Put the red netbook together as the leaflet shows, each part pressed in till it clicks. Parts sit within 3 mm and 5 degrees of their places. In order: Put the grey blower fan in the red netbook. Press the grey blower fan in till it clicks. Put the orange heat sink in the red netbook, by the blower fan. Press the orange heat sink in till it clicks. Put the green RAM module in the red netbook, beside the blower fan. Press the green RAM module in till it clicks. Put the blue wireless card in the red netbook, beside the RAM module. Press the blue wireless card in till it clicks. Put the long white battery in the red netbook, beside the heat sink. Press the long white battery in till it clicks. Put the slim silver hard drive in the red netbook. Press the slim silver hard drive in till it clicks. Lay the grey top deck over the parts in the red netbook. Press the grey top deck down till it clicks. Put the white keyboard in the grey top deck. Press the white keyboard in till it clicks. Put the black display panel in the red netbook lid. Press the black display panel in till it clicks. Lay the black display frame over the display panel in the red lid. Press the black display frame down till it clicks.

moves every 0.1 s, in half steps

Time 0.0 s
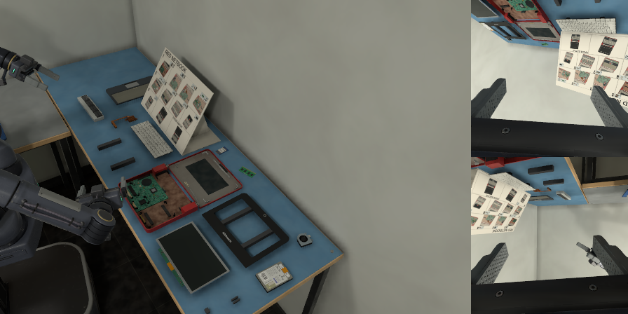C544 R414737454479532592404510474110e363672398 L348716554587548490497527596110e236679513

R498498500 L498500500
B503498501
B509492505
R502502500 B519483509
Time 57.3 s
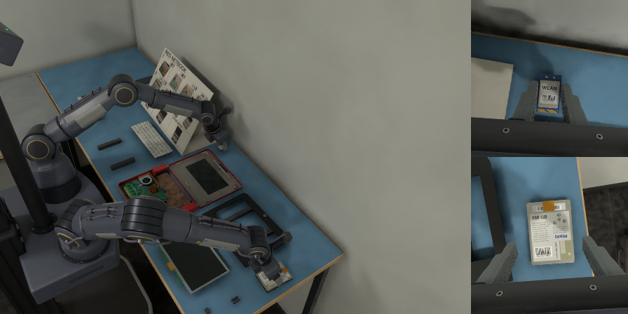C544 R545785411530593518552500414084e460691387 L504790562529593523562500422029e416705533

L498462480
L493464461
L482462442500502500500
L461464427
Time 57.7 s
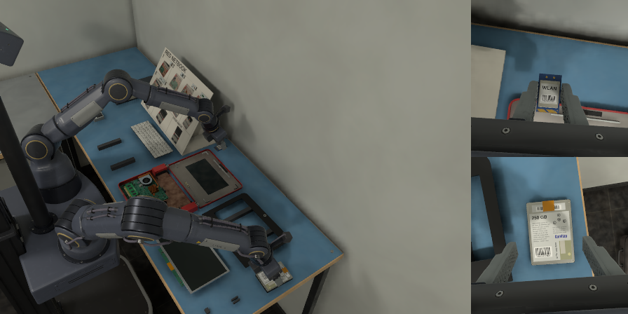C544 R545785411530593518552500414084e460691387 L502782552530593523561500421029e414698529

L444468419
L434474419500502500500
L426480420
L421486426
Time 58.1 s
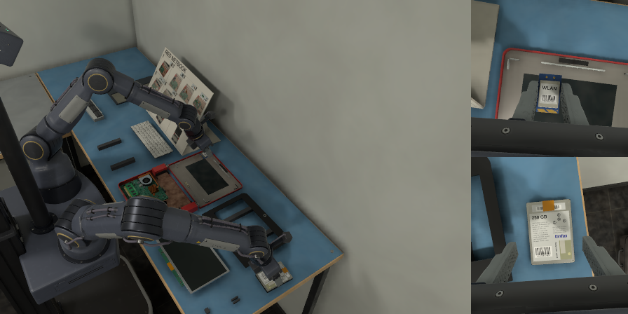C544 R545785411530593519552500414084e460692387 L487777534530593522561499420029e404683519

L421490428e452454468
L421494428500502502500
L417496427
L415498429500502500500
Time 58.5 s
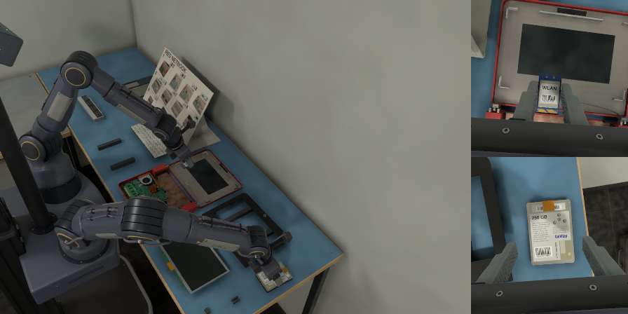C544 R545785411530593518552500414084e460692387 L470776518530593522560500420029e393673511

L417500431500502500500
L417504431
L415508429500502502500
L417510429
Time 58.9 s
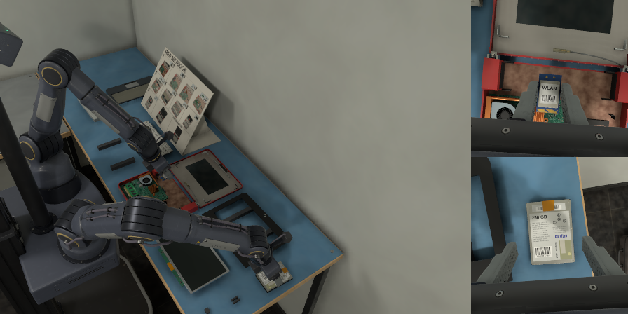C544 R545785411530593518552500414084e460692387 L452778502530593522558500419029e382667502

L415514429
L419520432498502500500
L427526438
L442532451
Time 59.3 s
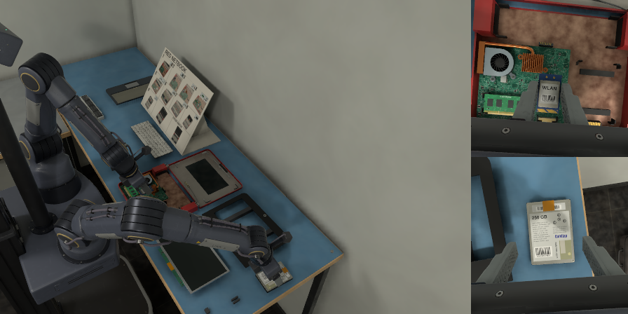C544 R545785411530593518552500414084e460692387 L435783488531593521558500418029e373665491

L464532471
L479532484
L488528493
L494516498500502500500
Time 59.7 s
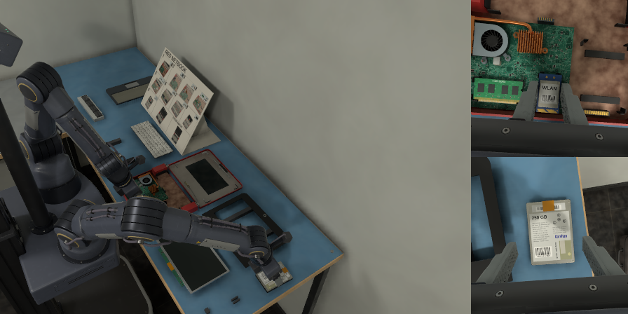C544 R545785411530593518552500414084e461692387 L432789485530593521557500418029e375667483

hold
L498498500
hold
hold
L498502500
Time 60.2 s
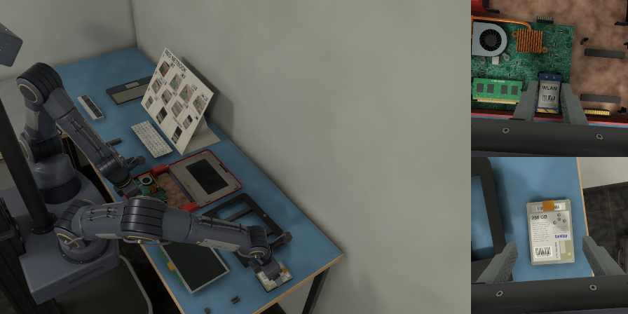C544 R545785411530593518552500414084e460692387 L432789485530593521557500418029e375667482

L500506502500498500500
L500508502
L498510500
L496510500
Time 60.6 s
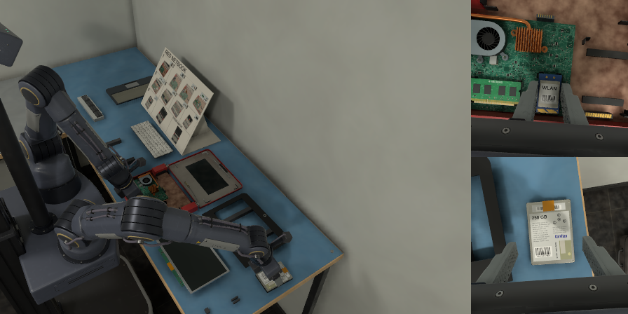C544 R545785411530593518552500414084e460692387 L432792485530593521558500418029e376668480

L498508500
L498504500
L498500500500500500510
L498500500500500500507
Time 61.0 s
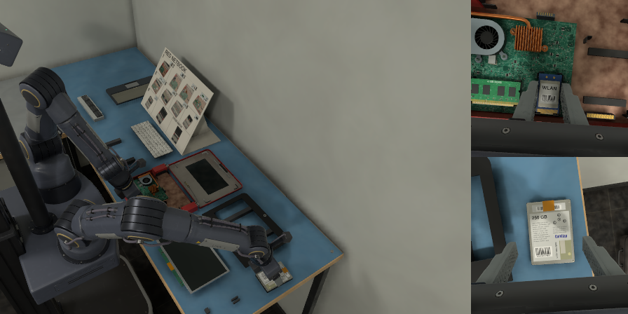C544 R545785411530593518552500414084e460692387 L432792485530593521558500418029e377669479

hold
hold
L498498502
L498490502
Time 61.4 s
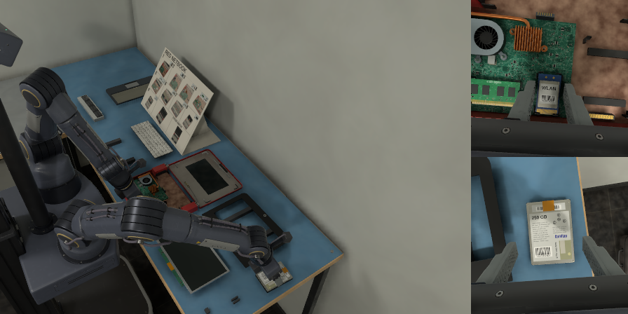C544 R545785411530593518552500414084e460692387 L432792485530593521558500418036e377669479

L496484502
L498488500
L498494500
hold
hold
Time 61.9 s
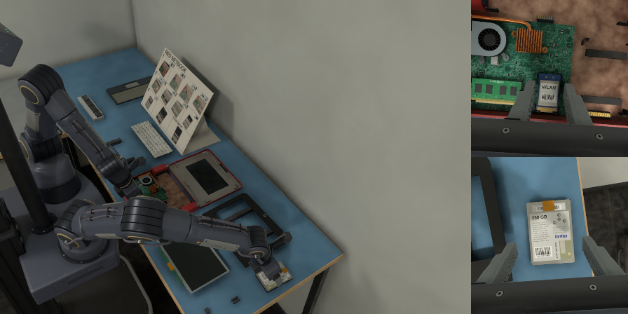C544 R545785411530593518552500414084e460692387 L432790485530593521558500418036e376668481

L498500502500500500476
hold
hold
L496498500
hold
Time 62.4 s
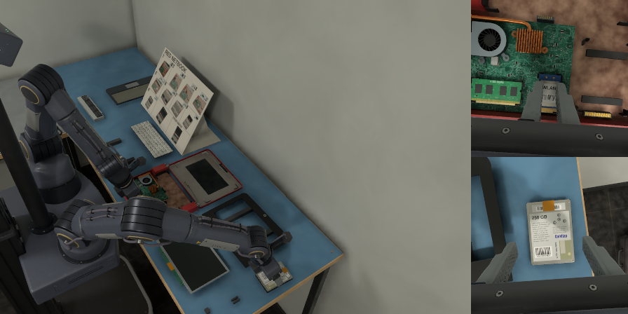C544 R545785411530593518552500414084e460692387 L432790485530593521558500418012e376668481

hold
L498500500
L498506500
L500514500
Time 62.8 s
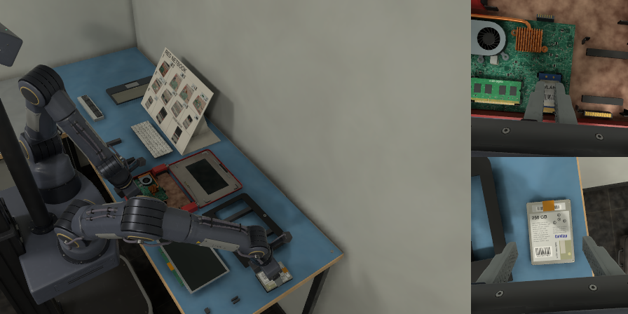C544 R545785411530593518552500414084e460692387 L432791485530593521558500418012e376668481

L500516502
L500516502
L502520502
L502526502
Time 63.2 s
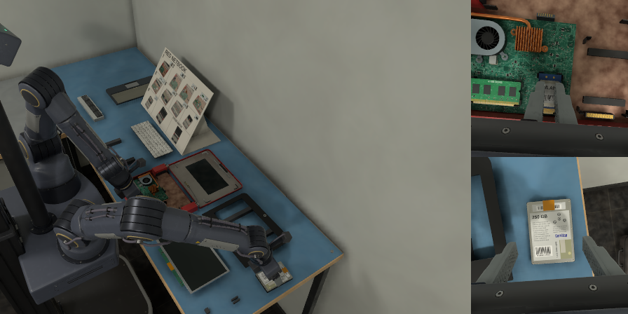C544 R545785411531593519552500414084e461692387 L432792485530593522558500418012e377669479

hold
hold
L500506502
L500484506500500500540
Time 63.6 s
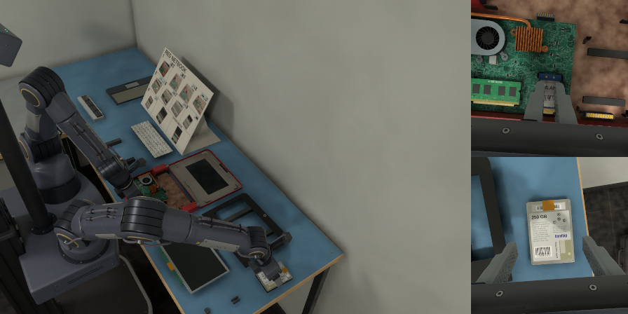C544 R545786411530593519552500414084e461692387 L432792485530593522558501418012e377669480

L502456528498492498540
L504440556498484498540
L500450582496478500540
L494464600496476500540
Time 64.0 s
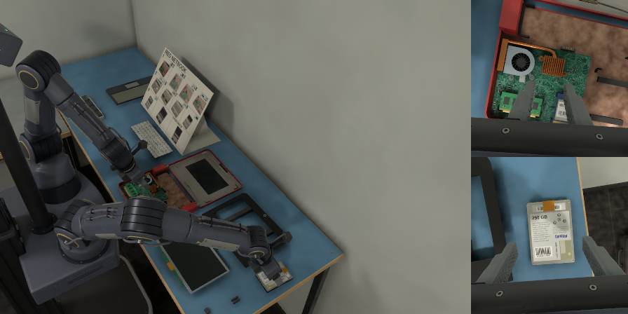C544 R545785411530593519552500414084e460692387 L433781499527593523568498427043e371664493

L486474609494474498530
L480482605492474497500
L472484606492472495500
L466486608492470495500
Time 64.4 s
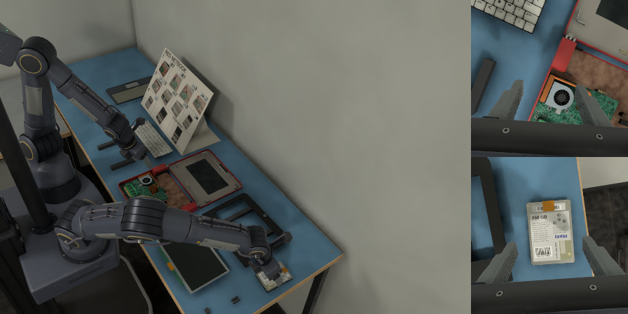C544 R545785411530593519552500414084e460692387 L428777523525594523581492442066e365661508

L460490605492470493500
L456492601494470494500
L450492600496468496500
L446494600498466496500
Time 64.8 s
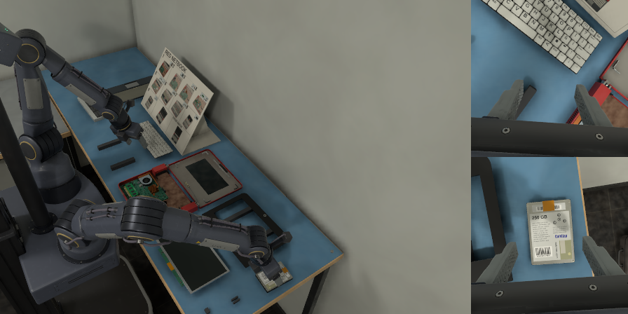C544 R545785411530593519552500414084e460692387 L418775545523594524592487464066e356661519

L440496600500466498500
L439496596502468500500
L435496595502466500500
L433498593504466502500
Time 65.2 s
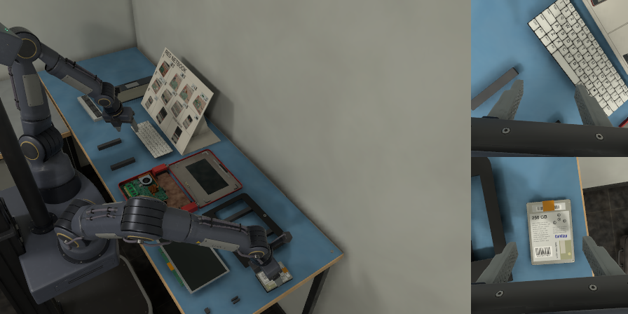C544 R545785411530593519552500414084e460692387 L404775566517594530598486488066e348662524

L429500589504466504500
L427502587502466506500
L425502585502468506500
L423502584501468508500
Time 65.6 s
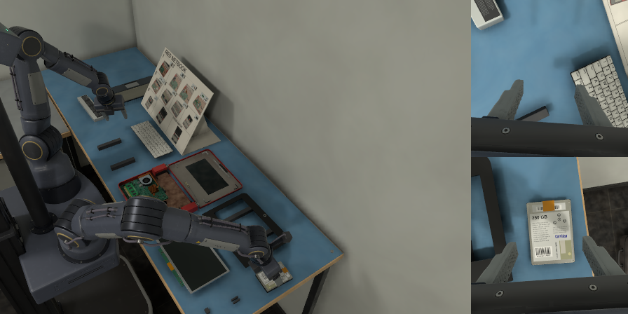C544 R545785411530593518552500414084e461692387 L388775585505594533599491513066e348662528

L421504582501468508500
L419506582501468508500
L418506580500468506500
L418508578500470506500
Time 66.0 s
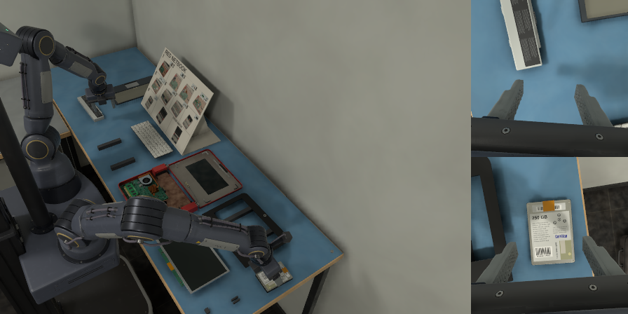C544 R545785411530593518552500414084e460692387 L371777603491594532593496537066e354665533

L418510578500470506500
L420512574500470506500
L422518572500472504500
L429522565500476502500
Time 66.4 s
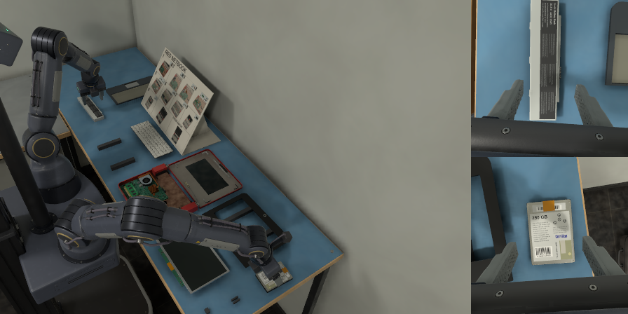C544 R545785411530593518552500414084e460692387 L354781620481594528583500556066e360671545

L448526546500482500500
L470524528500490500500
L487514513502496500500
hold
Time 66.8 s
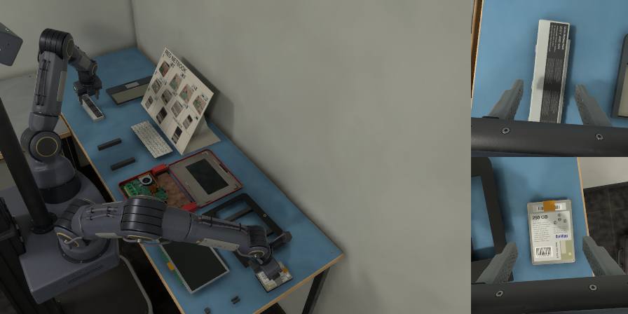C544 R545785412530593518552500414084e460692387 L348785625479594527578500562066e362676553

L498500498
L498500498500500500500
hold
L500510498500502500500
L500524500500504500500
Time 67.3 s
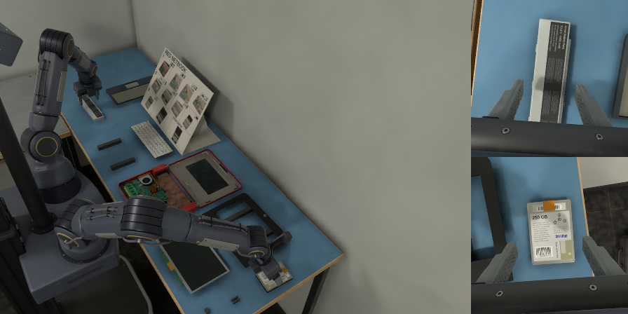C544 R545785411530593518552500414084e460692387 L348786625479594527579500562066e362676553

L498534504500504500500
L494536506
L494528506500502500500
L494518506
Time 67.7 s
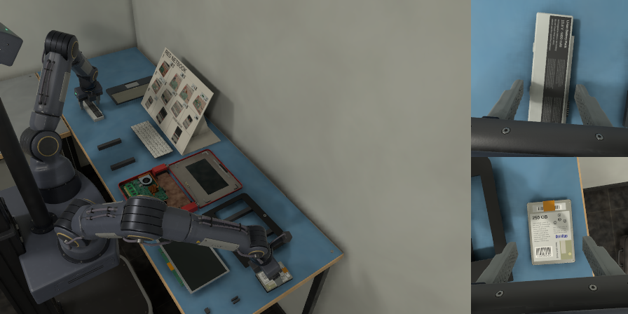C544 R545785412530593518552500414084e460692387 L347793626479594527580500560066e363680558

L496510502
hold
hold
L500498500500500500475
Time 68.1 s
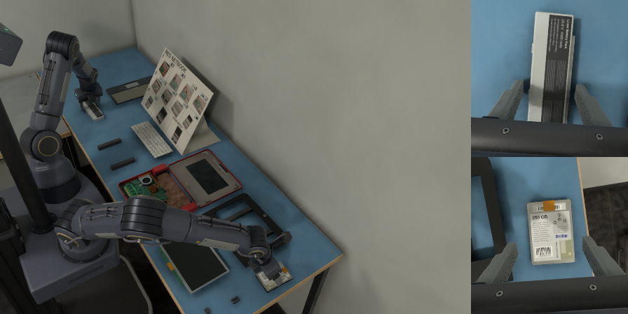C544 R545785411530593518552500414084e460692387 L347794626479594527580500560066e363681559

hold
hold
hold
hold
hold
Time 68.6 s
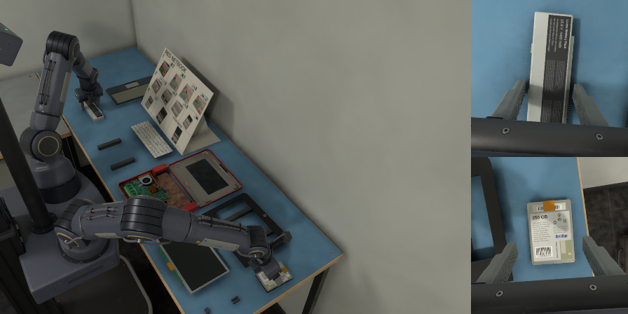C544 R545785412530593518552500414084e460692387 L347794627479594527580500560053e364681559

hold
hold
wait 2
L498480500
L500460498500502500500
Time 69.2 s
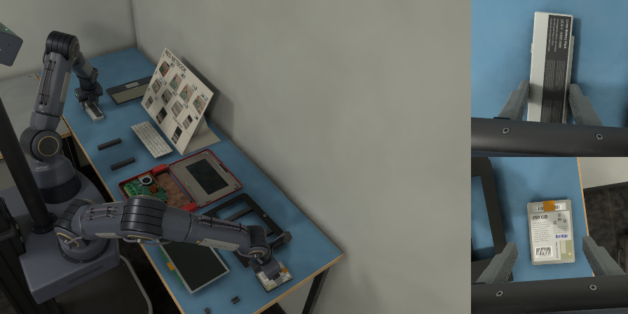C544 R545785412530593518552500414084e460692387 L347793627479594527580501560051e363680558

L502454494500506500500
L509458489500512500500
L517466481500520500500
L528470470500528500500
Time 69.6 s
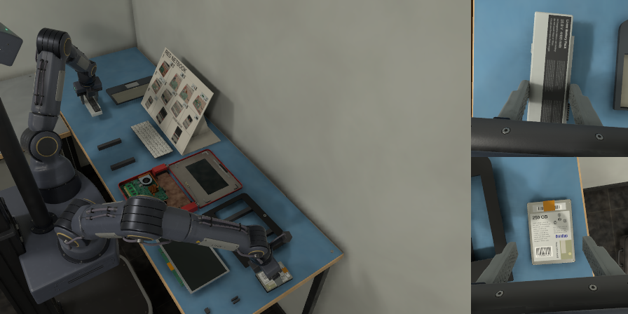C544 R545785412530593518552500414084e460692387 L350784624482594529585500552051e359674551

L537474459500532500500
L546476451500536500500
L548480450500536500500
L548484450500536500500
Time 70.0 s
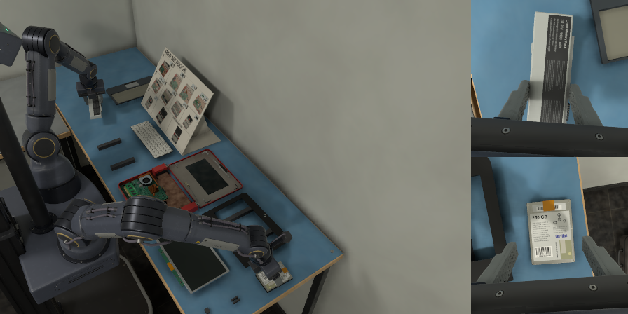C544 R545785411530593518552500414084e460692387 L359779615490594533596501528051e353668542

L548486448500536500500
L548488446500536500500
L548490446498536498500
L548490448498538500500
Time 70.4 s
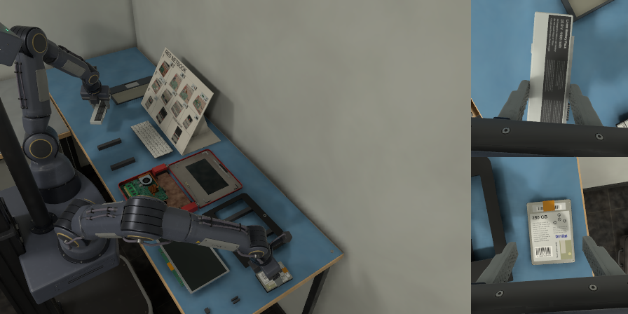C544 R545785411530593518552500414084e460692387 L370777603500594534600500500051e346665535

L548492450500538500500
L548492448500536500500
L546492447500536500500
L544492447500538500500
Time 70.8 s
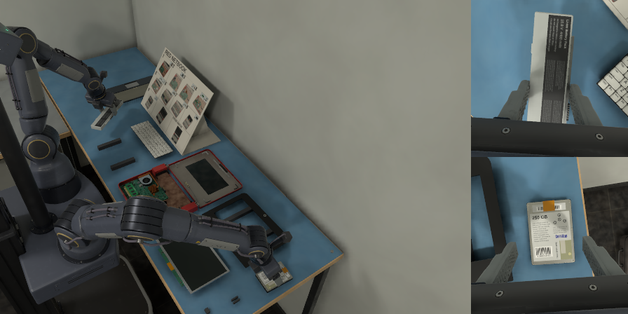C544 R545785411530593518552500414084e460692387 L381776591509594533596501472051e340664532

L544494449500536498500
L546496447498536498500
L546496449500536500500
L546496449500538500500
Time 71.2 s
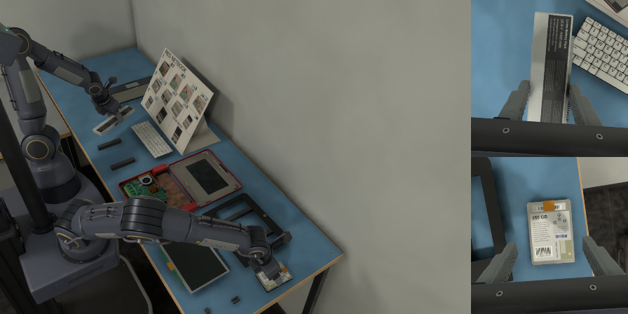C544 R545785411530593518552500414084e460692387 L391775580518594529584501446051e337664530

L544496447500538500500
L544496447500536500500
L542496449500536500500
L540496453498534500500
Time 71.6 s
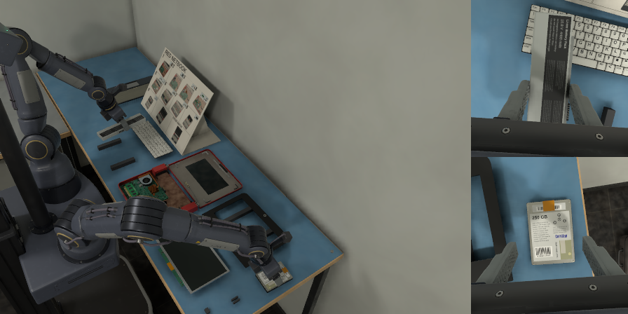C544 R545785411530593518552500414084e460692387 L402775569525594523565501424051e338664530

L522496472498520500500
L507498490
hold
L496498500500500498500
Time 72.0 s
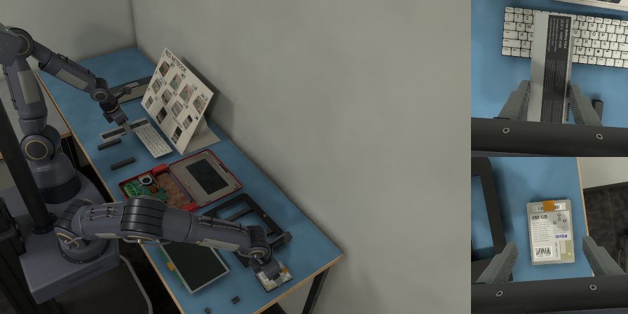C544 R545785411530593518552500414084e460692387 L405775565527594520558500419051e339664530

hold
hold
L518498479500516500500
L537498457500532500500
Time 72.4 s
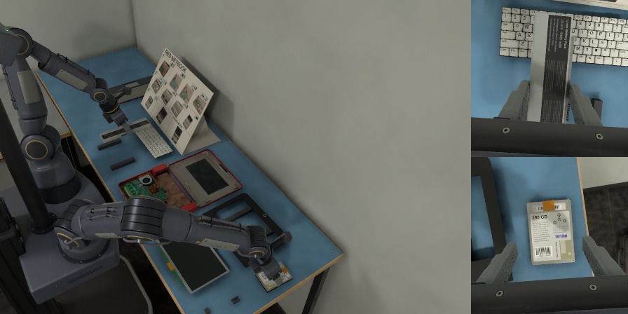C544 R545785411530593518552500414084e460692387 L407775563529594519554500416051e340664530

L544498449500536500500
L542498447500536500500
L542498447500538500500
L542498447500536498500
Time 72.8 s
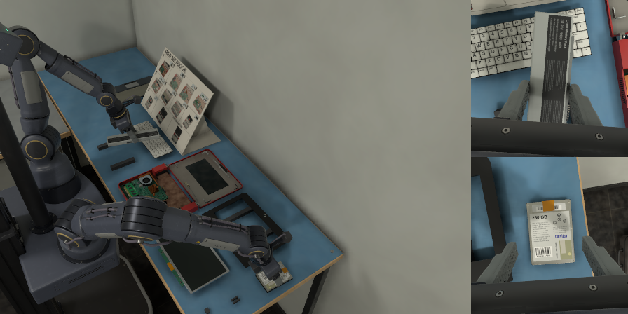C544 R545785411530593518552500414084e460692387 L417775552532594510528501404051e345664531

L542498447500536498500
L542498447500536500500
L540500449500536500500
L542502447498538500500
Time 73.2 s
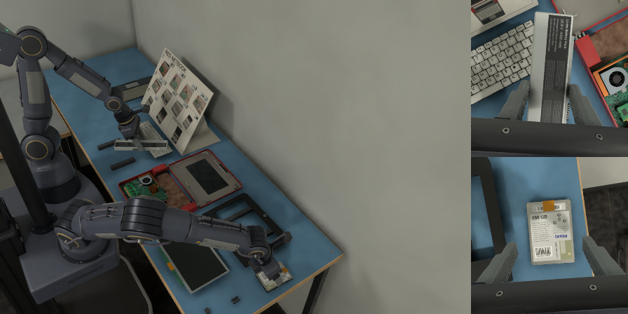C544 R545785411530593518552500414084e460692387 L427775540534594501501501400051e352664533

L542502447498536500500
L542502445500536498500
L542502445500538498500
L542502447500538500500
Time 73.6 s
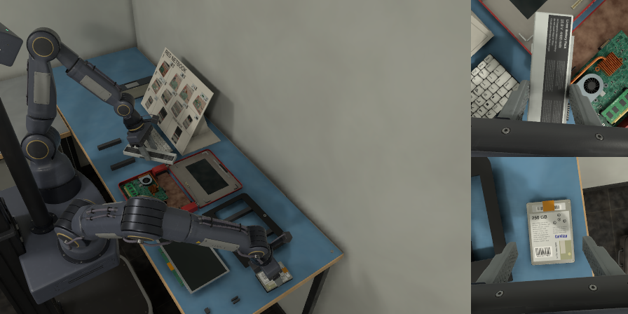C544 R545785411530593518552500414084e460692387 L437776528533594491472500404051e362666535

L542504445500536500500
L542506443500536500500
L542506445498536498500
L542508445498536498500
